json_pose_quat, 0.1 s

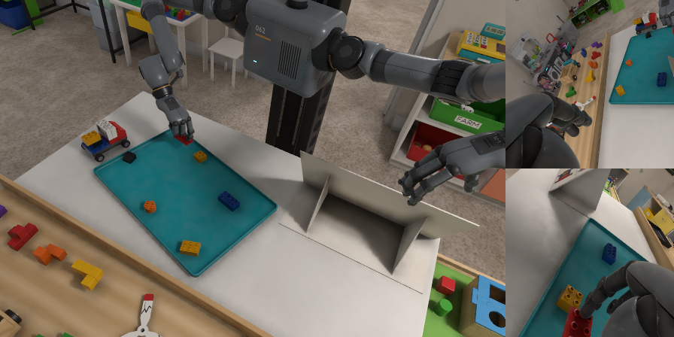R 411 -152 836, 1 3 -100, 23 97 3, 20, tips 16 22 123, 26 72 125, 6 45 63, -13 42 57. L 462 560 1161, 0 0 -100, -62 78 0, 96, tips 17 13 122, 29 -106 123, 6 -107 125, -18 -107 121. Base. Camera 1008 502 1607, -59 -36 -72, -59 80 8
{"right": {"position": [0.411, -0.152, 0.836], "rotation": [0.002, 0.113, 0.993, 0.017], "gripper": 0.020, "thumb": [0.016, 0.022, 0.123], "index": [0.026, 0.072, 0.125], "middle": [0.006, 0.045, 0.063], "ring": [-0.013, 0.042, 0.057]}, "left": {"position": [0.462, 0.560, 1.161], "rotation": [0.003, 0.330, -0.944, 0.000], "gripper": 0.096, "thumb": [0.017, 0.013, 0.122], "index": [0.029, -0.106, 0.123], "middle": [0.006, -0.107, 0.125], "ring": [-0.018, -0.107, 0.121]}, "base": [0.000, 0.000, 0.000]}

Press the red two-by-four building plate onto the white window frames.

{"right": {"position": [0.415, -0.156, 0.839], "gripper": 0.005, "thumb": [0.018, 0.028, 0.122], "index": [0.026, 0.066, 0.124]}}
